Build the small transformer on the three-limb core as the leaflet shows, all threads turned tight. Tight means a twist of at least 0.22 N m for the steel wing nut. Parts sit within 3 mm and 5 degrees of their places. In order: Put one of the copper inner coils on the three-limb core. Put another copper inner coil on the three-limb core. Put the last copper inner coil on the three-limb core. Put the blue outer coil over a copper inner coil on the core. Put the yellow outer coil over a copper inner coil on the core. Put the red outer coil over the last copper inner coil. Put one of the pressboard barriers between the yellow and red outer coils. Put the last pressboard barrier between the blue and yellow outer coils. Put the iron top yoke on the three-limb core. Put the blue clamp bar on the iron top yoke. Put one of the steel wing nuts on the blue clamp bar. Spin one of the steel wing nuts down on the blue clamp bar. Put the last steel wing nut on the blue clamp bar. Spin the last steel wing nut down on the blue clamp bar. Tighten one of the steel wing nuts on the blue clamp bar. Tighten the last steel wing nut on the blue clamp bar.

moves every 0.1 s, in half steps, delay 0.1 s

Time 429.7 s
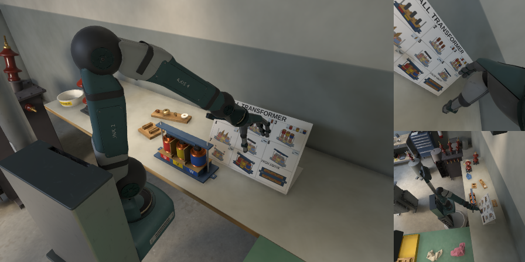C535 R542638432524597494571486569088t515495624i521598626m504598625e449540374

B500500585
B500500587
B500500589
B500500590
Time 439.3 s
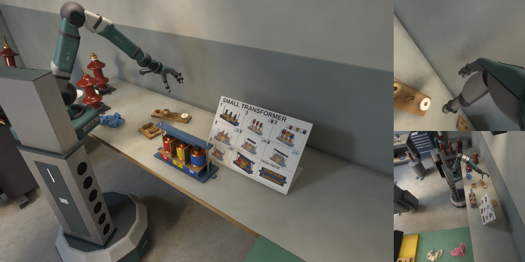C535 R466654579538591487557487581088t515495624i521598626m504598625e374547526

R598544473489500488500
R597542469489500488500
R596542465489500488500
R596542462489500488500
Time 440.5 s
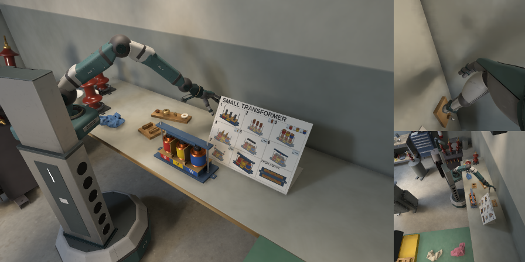C535 R524680554555576465556497582088t515495624i521598626m504598625e414581529

R561528454489500494500
R542520466493500496500
R522510482
hold
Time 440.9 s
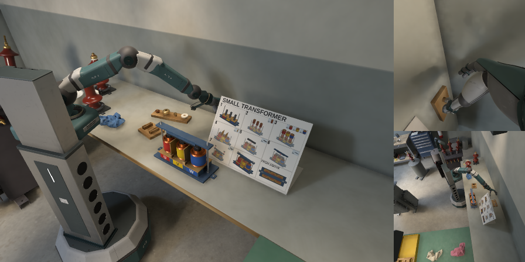C535 R536686545557572460557500582088t515495624i521598626m504598625e422594525

hold
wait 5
R499498501
hold
hold
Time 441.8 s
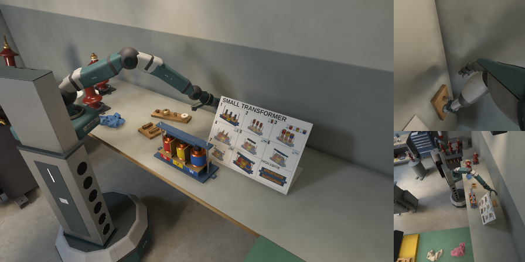C535 R536685545557572460557500582088t515495624i521598626m504598625e422593525

hold
R507510493500500500500
R519522485500502500500
R533540474500504500500
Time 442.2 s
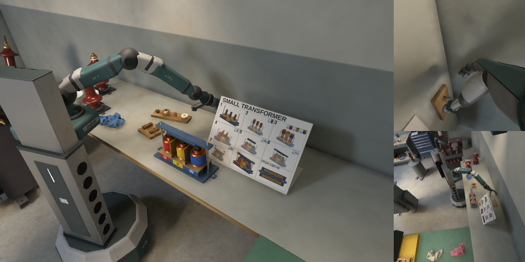C535 R536687544557572460557500582088t515495624i521598626m504598625e422594525

R542550469500506500500
R544552467500506500500
R541548470500506497500
R530538477
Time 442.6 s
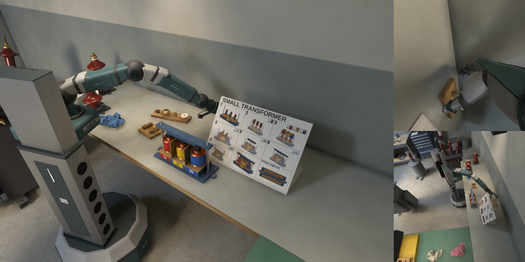C535 R545697538555572458561500580088t515495624i521598626m504598625e426607523

R519526485500502500500
R509510492
R503502497
hold
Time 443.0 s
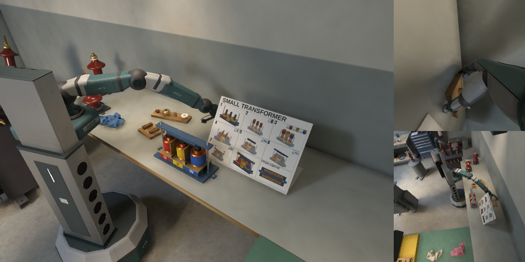C535 R548701535555572457562500579088t515495624i521598626m504598625e428617521

hold
R500500500t500505500i500495500m500495500
hold
Rt500505500m500495500
Rt500504500i500496500m500495500
Rt500505500i500496500m500495500
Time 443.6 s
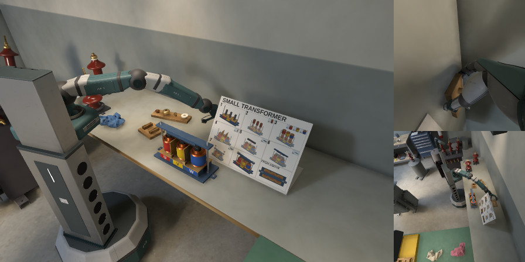C535 R549701535555572457562500579079t515500624i521593626m504594625e428617521

Rt500505500i500496500m500495500
Rt500505500i500496500m500495500
Rt500504500i500496500m500495500
R500500500t500501500i500496500m499500500
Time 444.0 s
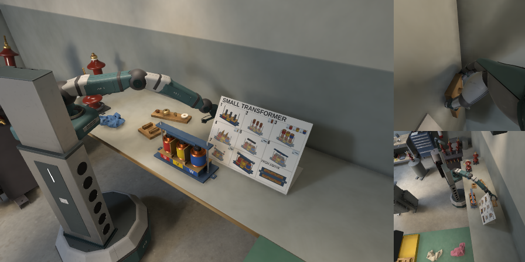C535 R549701535555572457562500579068t515505624i521589625m504588625e428617521

Rt500501500i500499500m500499500
Rt500507500i500497500m500498500
Rt500512500i500495500m500496500
Rt500513500i500493500
Rt500513500i500492500m500495500
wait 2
R488500508503502503500
R475498520508502506500
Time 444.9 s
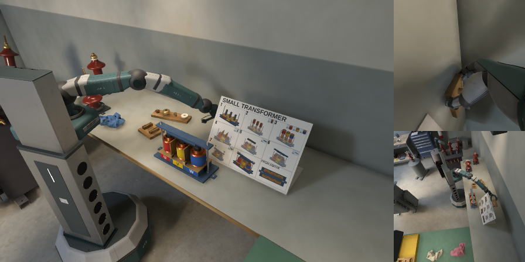C535 R548701535555572457562500578065t515507625i521587625m504587626e428617522

R464498529511504509500
R459498533511504512500
R458498534512506513500
R458498534512506513500
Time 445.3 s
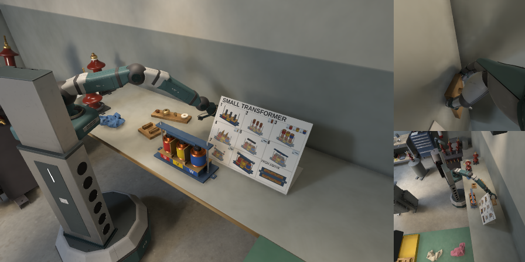C535 R542701540550577460564499577065t514507625i521587625m504587626e427610524

R458498534512506513500t502512500
R456498535509506513500
R458498537509506513500
R458500534509506513500
